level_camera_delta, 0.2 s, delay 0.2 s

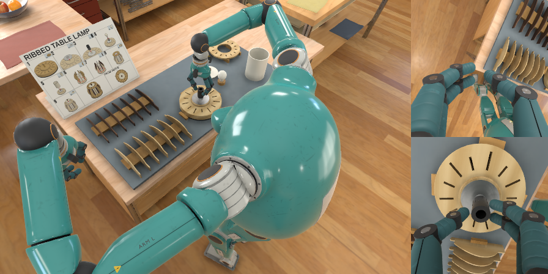R -3 838 865, 1 100 -1, 87 -1 -50, 30, tips 0 -24 145, 12 23 146, -12 23 146. L -342 658 375, -9 96 28, 41 -22 89, 12, tips 0 15 146, 12 -14 147, -12 -14 147. Base. Camera 953, 2 81 59, 100 -2 0

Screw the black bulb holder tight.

R500500498500405500494t500504500i500497500m500497500 L500500500500500500499t500500500i500500500m500500500 B500500500
